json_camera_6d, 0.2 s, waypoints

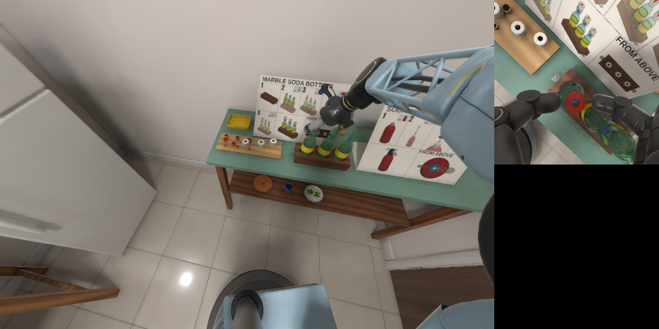R 287 -158 682, -15 18 97, 86 -46 22, 37, tips 0 -31 158, 30 119 162, 0 29 161, -30 123 158. Base. Head 83 55. Camera 675, 0 -57 -82
{"arm": {"position": [0.287, -0.158, 0.682], "rotation": [-0.486, -0.870, 0.084, 0.860, -0.459, 0.222], "gripper": 0.037, "thumb": [0.000, -0.031, 0.158], "index": [0.030, 0.119, 0.162], "middle": [0.000, 0.029, 0.161], "ring": [-0.030, 0.123, 0.158]}, "base": [0.000, 0.000, 0.000], "head": [1.455, 0.968]}

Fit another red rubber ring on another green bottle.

{"arm": {"position": [0.281, -0.171, 0.667], "rotation": [-0.486, -0.870, 0.084, 0.860, -0.459, 0.222], "gripper": 0.037, "thumb": [0.000, -0.031, 0.158], "index": [0.030, 0.123, 0.159], "middle": [0.000, 0.029, 0.161], "ring": [-0.030, 0.124, 0.158]}, "base": [0.000, 0.000, 0.000], "head": [1.452, 0.968]}
